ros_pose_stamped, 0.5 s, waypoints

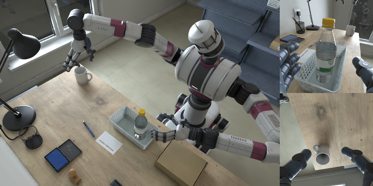R 601 -479 286, 0 -1 -100, 99 -13 0, 55, tips 0 -37 145, 23 102 129, 0 36 147, -23 98 133. L 570 6 161, 34 -93 -12, -94 -34 0, 98, tips 0 58 145, 23 -57 147, 0 -57 146, -23 -57 147. Camera 1063 276 979, -53 -42 -74, -66 75 4
right_pose: {position: {x: 0.6007, y: -0.4791, z: 0.2855}, orientation: {x: 0.752, y: 0.659, z: -0.003, w: 0.002}}
right_gripper: {position: 0.0555}
right_thumb: {thumb_x: 0.0000, thumb_y: -0.0373, thumb_z: 0.1450}
right_index: {index_x: 0.0230, index_y: 0.1024, index_z: 0.1290}
right_middle: {middle_x: 0.0000, middle_y: 0.0359, middle_z: 0.1466}
right_ring: {ring_x: -0.0230, ring_y: 0.0979, ring_z: 0.1333}
left_pose: {position: {x: 0.5698, y: 0.0062, z: 0.1614}, orientation: {x: 0.614, y: -0.429, z: 0.543, w: 0.379}}
left_gripper: {position: 0.0982}
left_thumb: {thumb_x: 0.0000, thumb_y: 0.0585, thumb_z: 0.1451}
left_index: {index_x: 0.0230, index_y: -0.0571, index_z: 0.1465}
left_middle: {middle_x: 0.0000, middle_y: -0.0574, middle_z: 0.1465}
left_ring: {ring_x: -0.0230, ring_y: -0.0567, ring_z: 0.1468}

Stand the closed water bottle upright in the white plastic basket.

right_pose: {position: {x: 0.6009, y: -0.4794, z: 0.2856}, orientation: {x: 0.752, y: 0.659, z: -0.003, w: 0.003}}
right_gripper: {position: 0.0554}
right_thumb: {thumb_x: 0.0000, thumb_y: -0.0377, thumb_z: 0.1451}
right_index: {index_x: 0.0230, index_y: 0.1018, index_z: 0.1289}
right_ring: {ring_x: -0.0230, ring_y: 0.1012, ring_z: 0.1303}
left_pose: {position: {x: 0.5696, y: 0.0079, z: 0.1629}, orientation: {x: 0.614, y: -0.429, z: 0.543, w: 0.380}}
left_gripper: {position: 0.0985}
left_thumb: {thumb_x: 0.0000, thumb_y: 0.0591, thumb_z: 0.1448}
left_index: {index_x: 0.0230, index_y: -0.0578, index_z: 0.1461}
left_middle: {middle_x: 0.0000, middle_y: -0.0572, middle_z: 0.1461}
left_ring: {ring_x: -0.0230, ring_y: -0.0570, ring_z: 0.1468}
